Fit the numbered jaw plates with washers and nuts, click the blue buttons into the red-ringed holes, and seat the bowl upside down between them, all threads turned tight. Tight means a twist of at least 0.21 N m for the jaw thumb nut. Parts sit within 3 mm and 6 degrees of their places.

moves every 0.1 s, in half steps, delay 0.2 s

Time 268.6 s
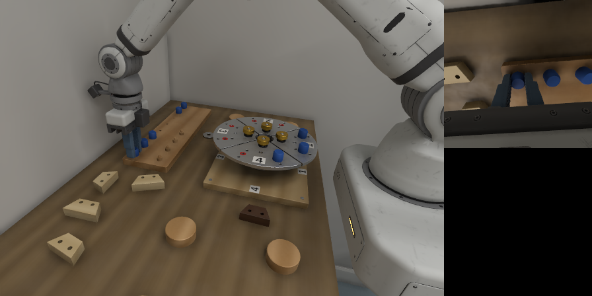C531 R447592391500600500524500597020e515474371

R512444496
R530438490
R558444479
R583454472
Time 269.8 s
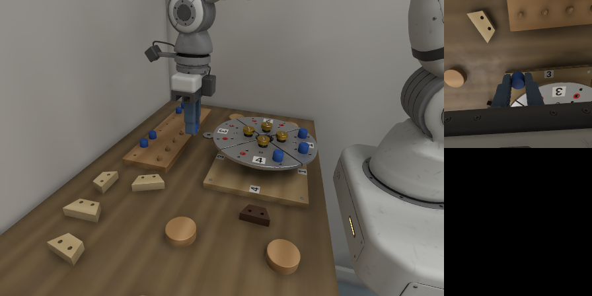C531 R491565376500600500524500597020e554440358

R587494469
R571502476
R547516485
R524528491500500500500
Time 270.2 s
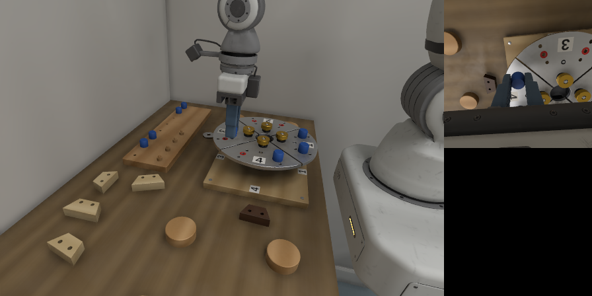C531 R509564370500600500524500597020e567436355

R509528496
R503518499
R500508500
hold
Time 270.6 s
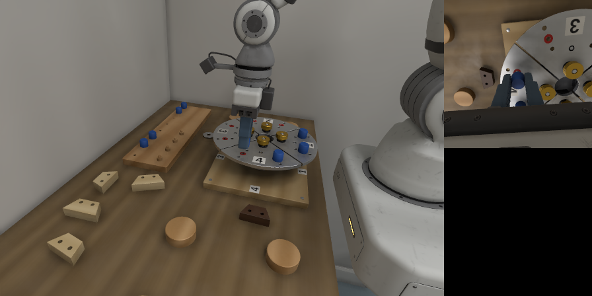C531 R514569368500600500524500597020e568435354

hold
R500500500
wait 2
R500502500
R498504499
R498506499
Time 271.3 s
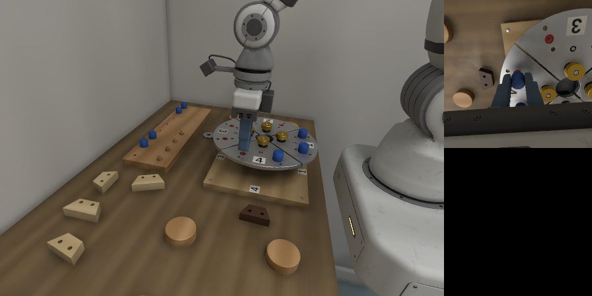C531 R514570368500600500524500597020e567436354

R500508500
R500508500
R500508500
R500508500
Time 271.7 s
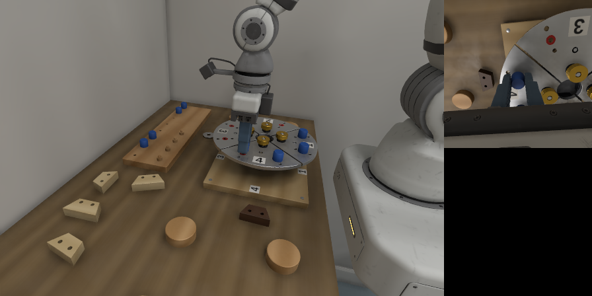C531 R514571368500600500524500597020e565436355

R500510500
R500508500
hold
R500500500
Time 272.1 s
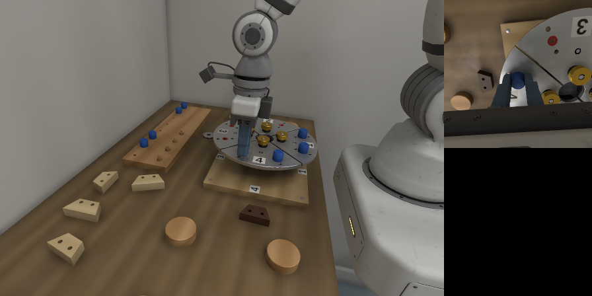C531 R514573368500600500524500597020e563437355

hold
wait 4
R500506500
R500512500
R500516500
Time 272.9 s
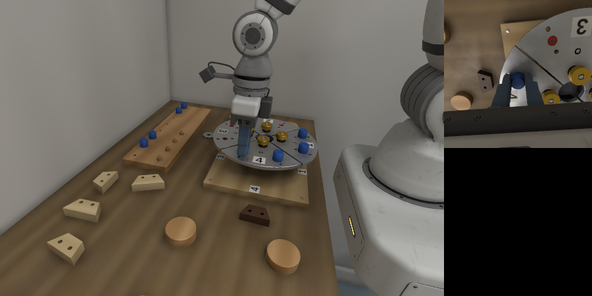C531 R514573368500600500524500597020e564437355

R500520500
R502520501
R502522501
hold
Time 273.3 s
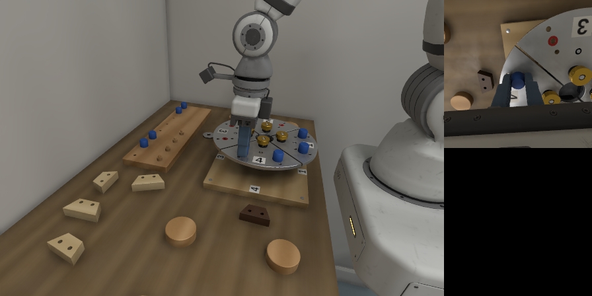C531 R514573368500600500524500597020e563437355

hold
R502516501
R502510501
R502506501
R502502501
hold
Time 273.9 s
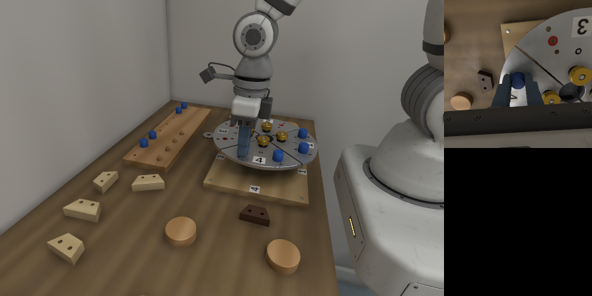C531 R514573368500600500524500597020e563437355

hold
R502502501501500498512
hold
hold
hold
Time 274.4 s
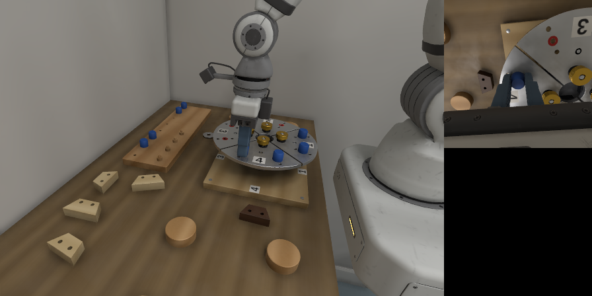C531 R514573368500600500524500597020e563437355

hold
hold
R500490500
R498474499
R491464504
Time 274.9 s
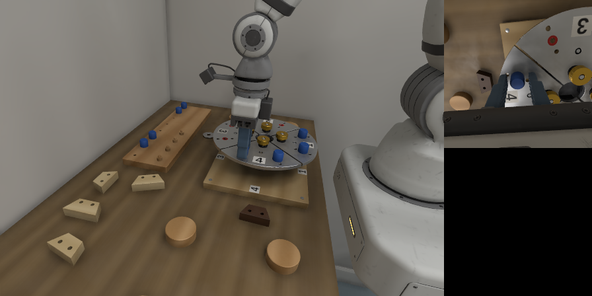C531 R514573368500600500524500597032e564437355

R478464512
R456474525
R434490539
R417504547
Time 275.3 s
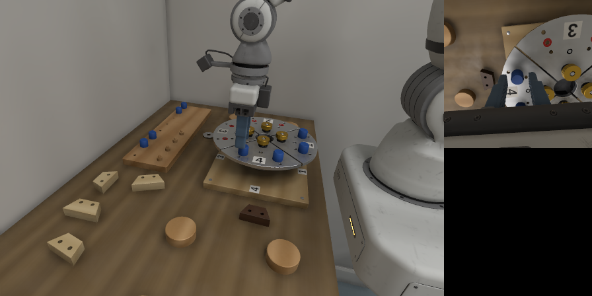C531 R512567369500600500524500597032e568435354

R409512552
R409516552
R410520550
R410524550
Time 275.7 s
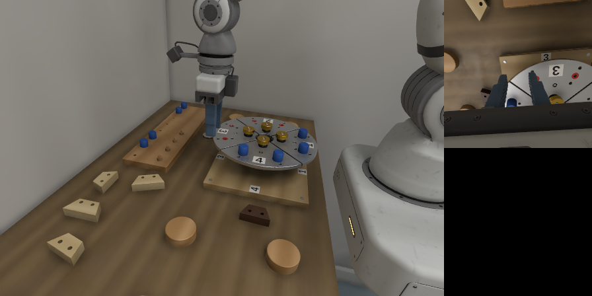C531 R495566378501600500524500597032e555440359

R409528552
R409530552
R410530550
R414530548
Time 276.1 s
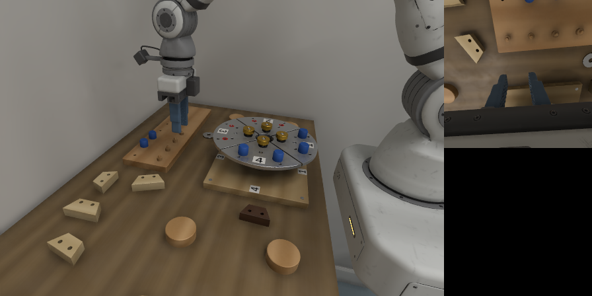C531 R475571389501600500524500597032e539450367

R419528547
R435530537
R460534522
R482530510
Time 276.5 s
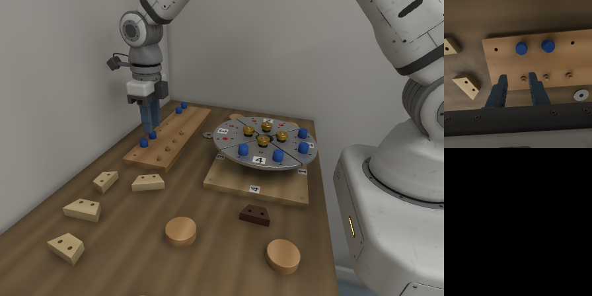C531 R456578400501600500524500597032e525464373

R493518503
R500510500
hold
hold
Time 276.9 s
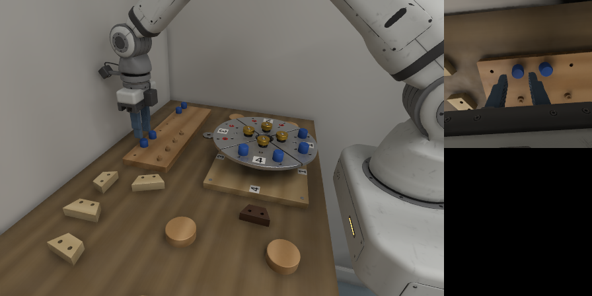C531 R450584403501600500524500597032e519470376

R500500500
hold
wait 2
R500512500
R500524500
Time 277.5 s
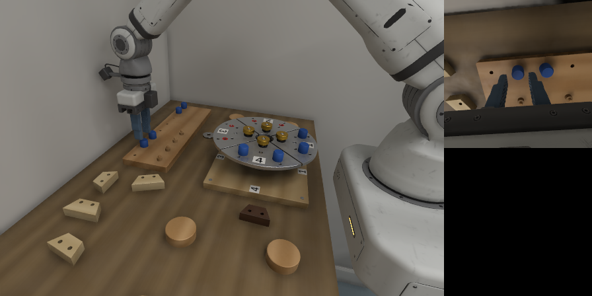C531 R450585403500600500524500597032e519471376

R500528500
R500526500
R500518500499500502500
R500510500
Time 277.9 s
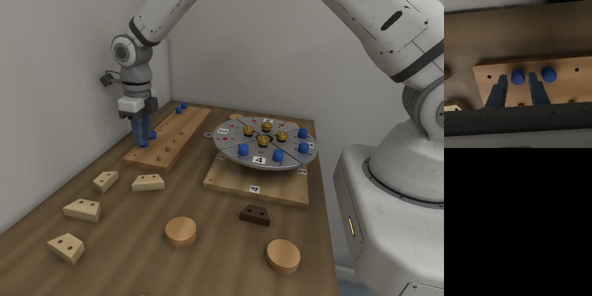C531 R450589403501600500524500597032e518473377

hold
R501502498
R500502500500500500468
hold
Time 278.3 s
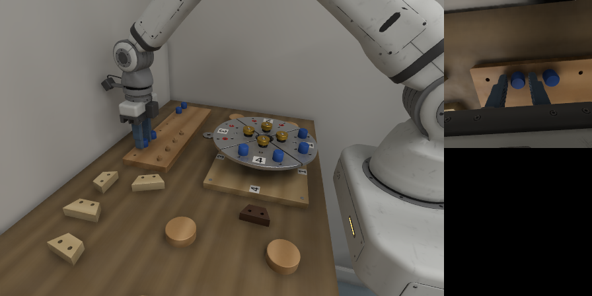C531 R450592403500600500524500597032e517474377

hold
hold
hold
hold
